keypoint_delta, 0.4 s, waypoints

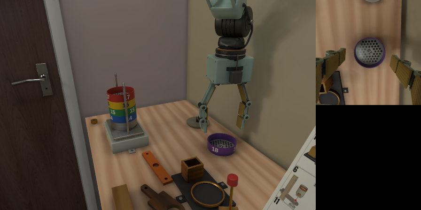R 213 373 696, -2 100 1, 99 2 15, 121. Camera 1273, -1 39 92, 100 3 0

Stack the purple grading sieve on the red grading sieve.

R502566500503502498503498498
